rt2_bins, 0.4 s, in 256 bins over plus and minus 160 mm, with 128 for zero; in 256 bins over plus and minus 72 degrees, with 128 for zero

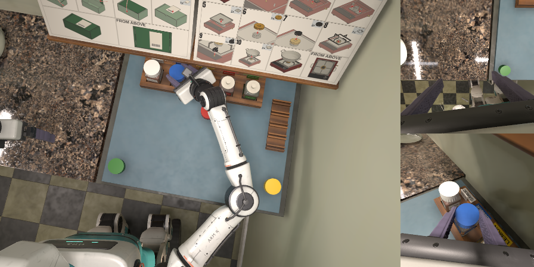R 705 -244 129, 55 47 -70, 65 -76 0, 57. L 440 175 279, 0 0 -100, 0 -100 0, 128. Base. Camera 332 -328 1158, 15 0 -99, 2 -100 1

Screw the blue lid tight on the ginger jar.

0 128 128 126 127 128 119 162 128 128 128 128 128 128 0 128 128 128
